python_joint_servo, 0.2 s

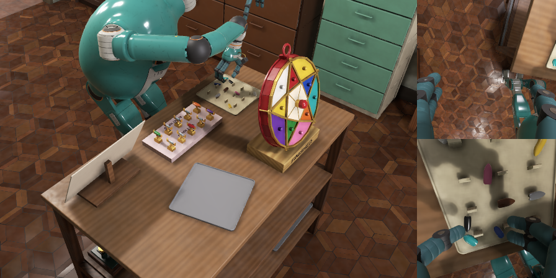R joints 127 21 -85 89 -77 91 21, 400 87 38, -6 -17 -98, -28 -94 18, 56, tips 0 -38 136, 12 35 137, -12 35 137. L joints 114 115 -60 122 -62 103 -51, 362 379 211, 1 0 -100, 0 -100 0, 126, tips 0 75 145, 12 -74 147, -12 -74 147. Torso joints 363. Base. Camera 1063 -1255 1090, -35 64 -68, 87 50 2
right.servo_j([2.221, 0.369, -1.476, 1.555, -1.348, 1.584, 0.361])
right.gripper.move(0.056)
right.move_thumb(0.000, -0.038, 0.136)
right.move_index(0.012, 0.035, 0.137)
right.move_middle(-0.012, 0.035, 0.137)
left.servo_j([1.994, 2.000, -1.044, 2.123, -1.085, 1.796, -0.883])
left.gripper.move(0.126)
left.move_thumb(0.000, 0.075, 0.145)
left.move_index(0.012, -0.074, 0.147)
left.move_middle(-0.012, -0.074, 0.147)
torso.move(0.363)
base.move(0.000, 0.000, 0.000)

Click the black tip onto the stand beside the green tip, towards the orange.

right.servo_j([2.217, 0.360, -1.472, 1.574, -1.392, 1.580, 0.182])
right.gripper.move(0.035)
right.move_thumb(0.000, -0.027, 0.129)
right.move_index(0.012, 0.024, 0.131)
right.move_middle(-0.012, 0.024, 0.131)
left.servo_j([1.994, 1.999, -1.044, 2.123, -1.085, 1.796, -0.882])
